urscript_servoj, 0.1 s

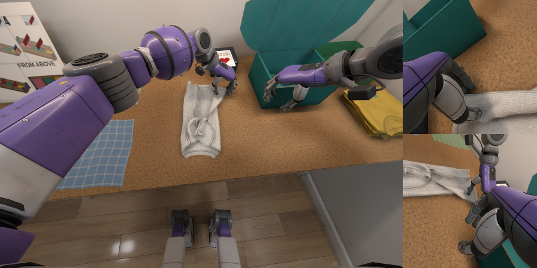R joints 99 80 -71 126 85 -53 1, 444 -226 128, 0 0 -100, 71 70 0, 34, tips 15 22 124, 21 72 125, 4 72 125, -13 72 121. L joints 104 4 -83 46 103 -57 -53, 601 -92 16, 0 0 -100, -9 100 0, 36, tips 15 -21 124, 21 -72 126, 4 -72 125, -12 -73 122. Torso joints 362. Base. Head 0 62. Camera 170 0 442, 47 0 -88, 0 -100 0
servoj([1.7311, 1.3941, -1.2333, 2.1961, 1.4858, -0.9283, 0.0149]) # right
rq_move(164) # right
set_thumb([0.015, 0.022, 0.124]) # right
set_index([0.021, 0.072, 0.125]) # right
set_middle([0.004, 0.072, 0.125]) # right
set_ring([-0.013, 0.072, 0.121]) # right
servoj([1.8205, 0.0668, -1.4553, 0.8040, 1.8048, -0.9914, -0.9296]) # left
rq_move(160) # left
set_thumb([0.015, -0.021, 0.124]) # left
set_index([0.021, -0.072, 0.126]) # left
set_middle([0.004, -0.072, 0.125]) # left
set_ring([-0.012, -0.073, 0.122]) # left
set_torso([0.362])
set_base([0.000, 0.000, 0.0000])
set_head([0.0003, 1.0832])

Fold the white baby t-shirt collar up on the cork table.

servoj([1.7312, 1.3934, -1.2332, 2.1951, 1.4861, -0.9285, 0.0144]) # right
servoj([1.8177, 0.0677, -1.4550, 0.8024, 1.8044, -0.9912, -0.9337]) # left
set_thumb([0.016, -0.021, 0.124]) # left
